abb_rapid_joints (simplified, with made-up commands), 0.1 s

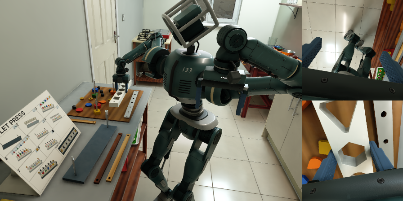R joints 73 141 -102 128 -93 63 126, 87 -521 91, 1 1 -100, -64 77 0, 59. L joints 157 66 -120 104 -57 115 -111, 336 350 425, 0 0 -100, 50 -86 0, 110. Torso joints 394. Base. Camera 874 622 740, -61 -64 -47, -74 68 3
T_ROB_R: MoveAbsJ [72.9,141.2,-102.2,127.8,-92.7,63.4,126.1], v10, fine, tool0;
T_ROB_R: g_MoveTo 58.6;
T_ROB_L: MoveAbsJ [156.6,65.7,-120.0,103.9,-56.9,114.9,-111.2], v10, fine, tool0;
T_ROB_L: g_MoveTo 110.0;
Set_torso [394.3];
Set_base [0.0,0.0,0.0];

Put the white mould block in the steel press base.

T_ROB_R: MoveAbsJ [71.0,142.8,-94.9,130.2,-88.1,67.6,118.6], v300, fine, tool0;
T_ROB_R: g_MoveTo 48.7;
T_ROB_L: MoveAbsJ [156.6,65.8,-120.1,103.9,-57.0,114.9,-111.3], v10, fine, tool0;
Set_base [-0.1,0.0,0.0];
